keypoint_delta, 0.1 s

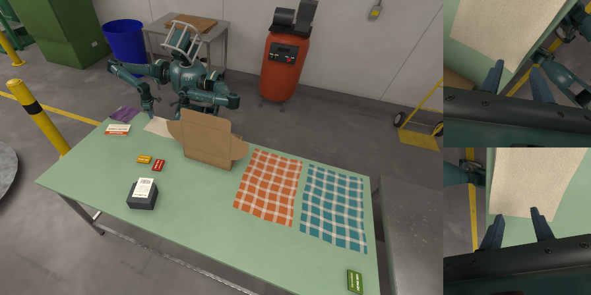R -456 964 1178, 3 100 1, 5 1 -100, 44. L -225 966 1139, -6 100 -2, -4 2 100, 44. Base. Camera 1857, 2 74 68, 100 -2 0

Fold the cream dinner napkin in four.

R503496472491500499512500502 L492497506484500497505500500 B500500500
